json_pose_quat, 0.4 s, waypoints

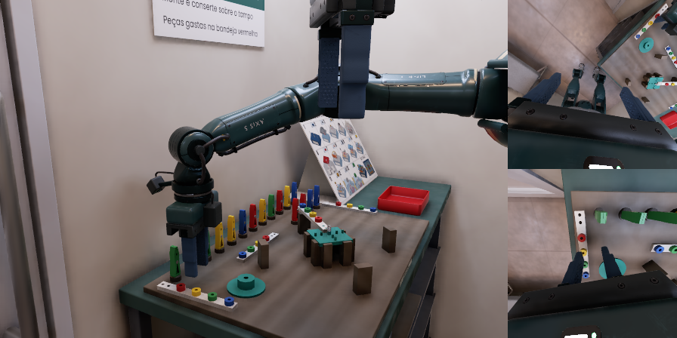R 604 -210 65, 0 0 -100, -28 -96 0, 34. L 416 34 362, 0 0 -100, 0 -100 0, 110. Base. Camera 492 433 387, 2 -97 -23, -100 -1 -1
{"right": {"position": [0.604, -0.210, 0.065], "rotation": [0.000, 0.990, -0.143, -0.001], "gripper": 0.034}, "left": {"position": [0.416, 0.034, 0.362], "rotation": [0.000, 1.000, 0.001, 0.001], "gripper": 0.110}, "base": [0.000, 0.000, 0.000]}

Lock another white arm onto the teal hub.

{"right": {"position": [0.624, -0.193, 0.060], "rotation": [-0.001, 0.973, -0.231, 0.003]}}
